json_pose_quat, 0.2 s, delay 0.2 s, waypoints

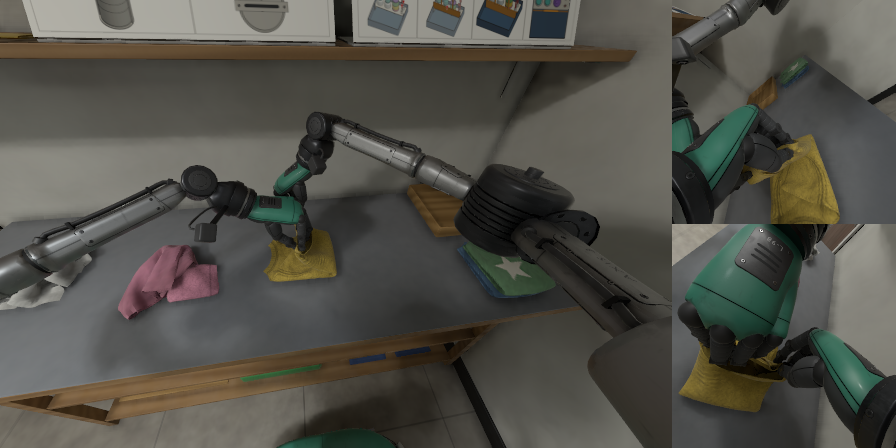R 594 8 917, -2 -16 -99, 13 98 -16, 0, tips 14 48 123, 26 55 125, 3 54 125, -12 50 122, -28 52 109. L 489 6 917, 1 -27 -96, -4 96 -27, 0, tips 14 -36 124, 22 -48 125, 3 -47 126, -13 -47 121, -27 -49 110. Base. Head -9 34. Camera 150 -14 1283, 73 -12 -68, -15 -99 2
{"right": {"position": [0.594, 0.008, 0.917], "rotation": [0.004, -0.065, -0.995, 0.079], "gripper": 0.000, "thumb": [0.014, 0.048, 0.123], "index": [0.026, 0.055, 0.125], "middle": [0.003, 0.054, 0.125], "ring": [-0.012, 0.050, 0.122], "little": [-0.028, 0.052, 0.109]}, "left": {"position": [0.489, 0.006, 0.917], "rotation": [0.003, -0.021, 0.991, -0.135], "gripper": 0.000, "thumb": [0.014, -0.036, 0.124], "index": [0.022, -0.048, 0.125], "middle": [0.003, -0.047, 0.126], "ring": [-0.013, -0.047, 0.121], "little": [-0.027, -0.049, 0.110]}, "base": [0.000, 0.000, 0.000], "head": [-0.151, 0.600]}

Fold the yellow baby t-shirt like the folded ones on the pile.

{"right": {"position": [0.595, 0.044, 0.892], "rotation": [0.003, -0.067, -0.995, 0.080], "thumb": [0.020, 0.078, 0.104], "index": [0.020, 0.039, 0.117], "middle": [0.004, 0.044, 0.120]}, "left": {"position": [0.489, 0.041, 0.892], "rotation": [0.002, -0.021, 0.990, -0.137], "thumb": [0.019, -0.070, 0.107], "index": [0.018, -0.028, 0.115], "middle": [0.005, -0.037, 0.120], "little": [-0.027, -0.050, 0.110]}, "head": [-0.154, 0.600]}
